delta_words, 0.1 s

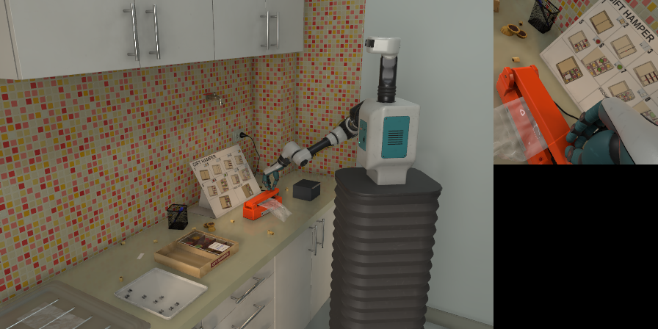R 108 747 2035, 0 100 1, -98 0 18, 3, tips 15 38 124, 21 56 125, 4 56 125, -12 57 122, -28 58 109. Base. Camera 860, -1 29 96, 100 2 0

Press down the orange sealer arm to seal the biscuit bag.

R right 2 down 11 away 2 tipnear 1 tipleft 1 open 2t500498501i500500499m500500500r500500500l500500500 B500500500
